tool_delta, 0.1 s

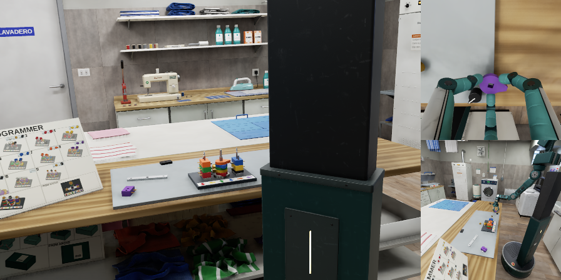R 391 428 1378, 0 100 0, 97 0 -25, 37, tips 0 -26 151, 22 13 151, -24 14 152. Base. Camera 473, -1 23 97, 100 5 0

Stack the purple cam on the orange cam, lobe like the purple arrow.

R516486466500500497485t500515494i481489490m521488490 B500500500
